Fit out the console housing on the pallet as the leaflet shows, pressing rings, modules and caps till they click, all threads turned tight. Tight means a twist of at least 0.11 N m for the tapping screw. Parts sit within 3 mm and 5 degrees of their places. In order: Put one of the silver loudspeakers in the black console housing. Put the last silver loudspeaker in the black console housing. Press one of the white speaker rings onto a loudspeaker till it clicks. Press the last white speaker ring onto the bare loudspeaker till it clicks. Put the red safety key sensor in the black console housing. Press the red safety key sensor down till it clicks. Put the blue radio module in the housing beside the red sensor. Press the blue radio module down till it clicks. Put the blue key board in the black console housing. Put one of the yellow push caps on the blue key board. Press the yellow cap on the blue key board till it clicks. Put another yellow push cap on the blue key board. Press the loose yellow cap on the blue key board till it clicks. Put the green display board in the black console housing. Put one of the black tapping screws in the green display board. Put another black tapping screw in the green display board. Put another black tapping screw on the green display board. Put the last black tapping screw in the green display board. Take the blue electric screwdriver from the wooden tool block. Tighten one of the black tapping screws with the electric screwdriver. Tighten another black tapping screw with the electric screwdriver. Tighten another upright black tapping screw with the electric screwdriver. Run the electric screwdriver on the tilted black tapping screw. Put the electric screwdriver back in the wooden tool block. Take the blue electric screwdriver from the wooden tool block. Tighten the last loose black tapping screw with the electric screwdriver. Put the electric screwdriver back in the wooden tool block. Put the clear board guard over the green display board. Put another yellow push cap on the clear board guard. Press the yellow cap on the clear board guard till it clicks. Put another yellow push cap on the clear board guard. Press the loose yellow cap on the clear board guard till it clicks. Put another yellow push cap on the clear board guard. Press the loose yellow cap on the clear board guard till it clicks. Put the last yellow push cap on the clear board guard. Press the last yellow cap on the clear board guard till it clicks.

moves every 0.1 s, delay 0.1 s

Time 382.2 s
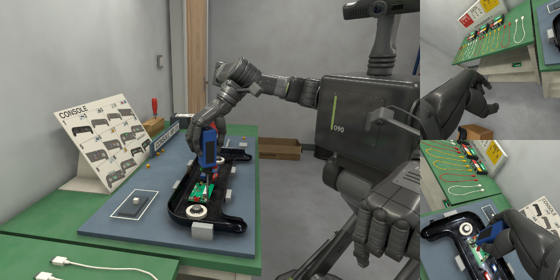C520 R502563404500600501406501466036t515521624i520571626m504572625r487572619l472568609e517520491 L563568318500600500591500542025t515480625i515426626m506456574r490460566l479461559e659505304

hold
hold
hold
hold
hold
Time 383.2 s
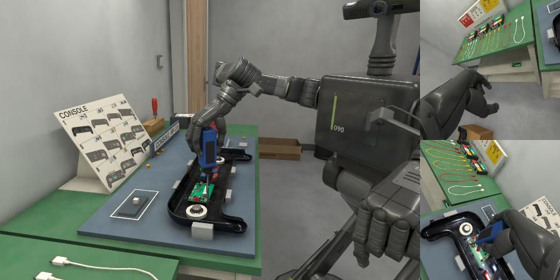C520 R502563404500600501406501466036t515521624i520571626m504572625r487572619l472568609e517520491 L563568318500600500591500542025t515480625i515426626m506456574r490460566l479461559e659505304

hold
hold
hold
hold
hold
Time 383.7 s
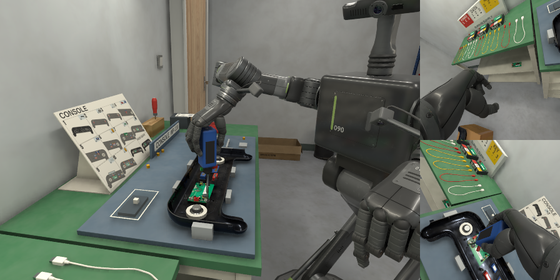C520 R502563404500600501406501466036t515521624i520571626m504572625r487572619l472568609e517520491 L563568318500600500591500542025t515480625i515426626m506456574r490460566l479461559e659505304

hold
hold
hold
hold
hold
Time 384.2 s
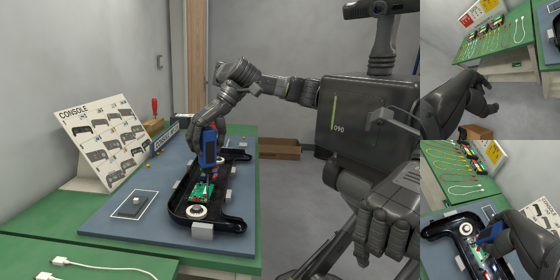C520 R502563404500600501406501466036t515521624i520571626m504572625r487572619l472568609e517520491 L563568318500600500591500542025t515480625i515426626m506456574r490460566l479461559e659505304

hold
R499505503
R499503502
R499500502
R499495502
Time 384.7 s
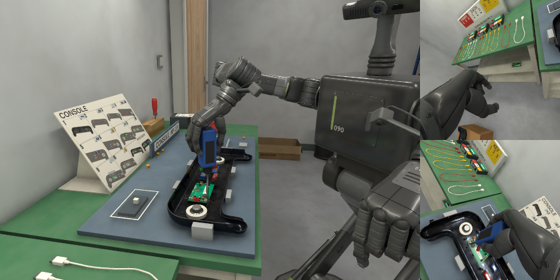C520 R502563404501600501406501466036t515521624i520571626m504572625r487573620l472568609e517520491 L563568318501600500591499542025t515480625i515426626m506456574r490460566l479461559e659505304

R500490502
R500485501
R501484501
R501486501
R501490501
